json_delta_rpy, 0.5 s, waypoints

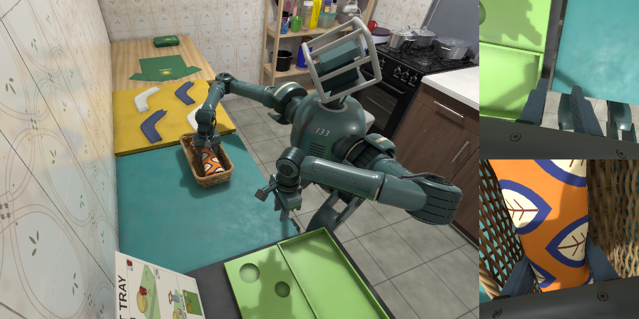R 407 -281 35, 1 0 -100, 99 -13 1, 55. L 379 191 163, 0 0 -100, -21 -98 0, 30. Base. Camera 741 532 810, -39 -63 -67, -86 51 2

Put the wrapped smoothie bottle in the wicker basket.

{"right": {"position": {"x": -2.8, "y": 0.1, "z": -3.3}, "rotation": {"roll": 0.0, "pitch": 0.5, "yaw": 0.0}, "grip": 0.63}, "left": {"position": {"x": 0.3, "y": -0.3, "z": 0.3}}, "base": {"forward": 0.0, "left": -0.1, "turn_left": 0.0}}
